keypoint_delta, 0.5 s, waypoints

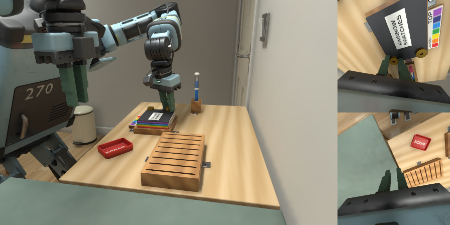R -179 121 439, 0 100 1, 39 -1 92, 17. L -4 258 797, 15 98 15, -71 0 70, 24. Base. Camera 320, -1 33 94, 100 2 0

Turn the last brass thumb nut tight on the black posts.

R501500500 L499502503510500490491500508 B500500500
